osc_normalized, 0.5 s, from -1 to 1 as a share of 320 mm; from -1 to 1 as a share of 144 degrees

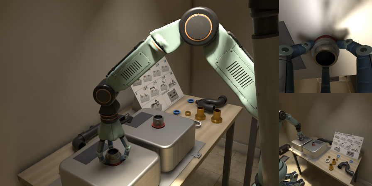R 429 237 147, 0 1 -100, -85 52 0, 50, tips 0 -33 146, 29 16 146, -28 17 146. Base. Camera -203 742 725, 64 -66 -39, -73 -68 -5

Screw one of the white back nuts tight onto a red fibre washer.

[0.008, 0.002, -0.005, -0.001, 0.000, -0.401, 0.52, 0.000, 0.000, 0.000, -0.003, 0.000, -0.001, 0.000, 0.000, 0.000, 0.000, 0.000, 0.000]
